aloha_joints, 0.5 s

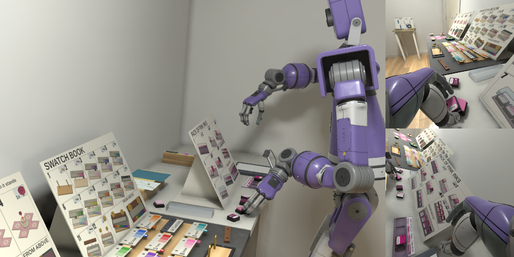R joints 47 80 -48 125 80 -50 -3, 369 -240 244, 0 0 -100, 71 70 0, 42, tips 16 19 124, 24 75 125, 6 76 125, -10 40 66. L joints -7 22 -40 116 -41 -97 143, 275 197 29, 53 0 -85, 1 -100 0, 40, tips 15 -20 124, 24 -75 125, 6 -75 125, -10 -41 66. Torso joints 533. Base. Camera 19 1800 625, 28 -94 -21, -95 -30 8
[-0.115, 0.381, -0.698, 2.027, -0.713, -1.700, 2.495, 0.42, 0.015, -0.020, 0.124, 0.024, -0.075, 0.125, 0.006, -0.075, 0.125, -0.010, -0.041, 0.066, 0.827, 1.392, -0.837, 2.179, 1.402, -0.880, -0.060, 0.44, 0.016, 0.019, 0.124, 0.024, 0.075, 0.125, 0.006, 0.076, 0.125, -0.010, 0.040, 0.066, 0.533, 0.000, 0.000, 0.000]

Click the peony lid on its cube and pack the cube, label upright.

[-0.116, 0.377, -0.697, 2.002, -0.714, -1.680, 2.508, 0.16, 0.016, -0.042, 0.119, 0.023, -0.064, 0.123, 0.006, -0.064, 0.122, -0.010, -0.041, 0.064, 0.827, 1.392, -0.837, 2.179, 1.401, -0.880, -0.060, 0.44, 0.016, 0.018, 0.124, 0.024, 0.076, 0.125, 0.006, 0.076, 0.125, -0.010, 0.041, 0.065, 0.533, 0.000, 0.000, 0.000]
